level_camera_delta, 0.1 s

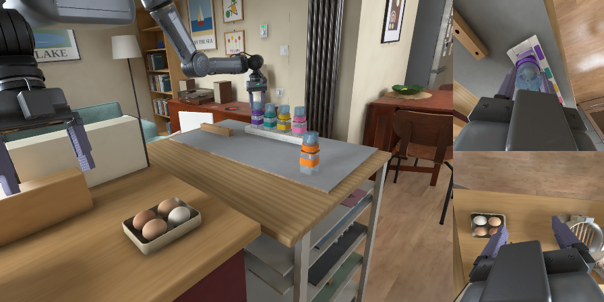R -273 157 351, 23 94 -25, -55 -9 -83, 94. L 137 285 1322, 0 100 0, 99 0 10, 48. Base. Camera 436, -3 37 93, 100 7 0

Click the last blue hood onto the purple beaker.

R499500499500500500500 L494517496500500500490 B500500500
